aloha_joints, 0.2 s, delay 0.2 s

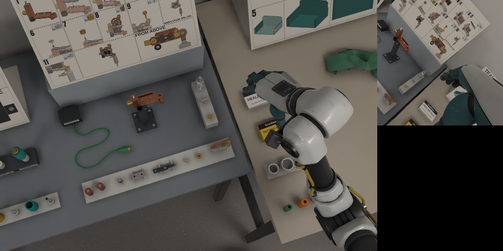R joints 31 17 121 19 -113 9, 485 -292 343, 0 0 -100, 100 0 0, 96, tips 15 -12 123, 21 106 124, 4 106 125, -13 107 122, -28 104 102. Torso joints 451. Base. Camera 311 49 1327, 23 -18 -96, -60 -80 0
[0.534, 0.303, 2.108, 0.326, -1.968, 0.163, 1.00, 0.015, -0.012, 0.123, 0.021, 0.106, 0.124, 0.004, 0.106, 0.125, -0.013, 0.107, 0.122, -0.028, 0.104, 0.102, 0.451, 0.000, 0.000, 0.000]

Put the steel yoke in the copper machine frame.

[0.528, 0.322, 2.111, 0.345, -1.962, 0.175, 1.00, 0.015, -0.012, 0.123, 0.021, 0.106, 0.124, 0.004, 0.106, 0.125, -0.013, 0.107, 0.122, -0.028, 0.104, 0.102, 0.451, 0.043, 0.107, 0.109]
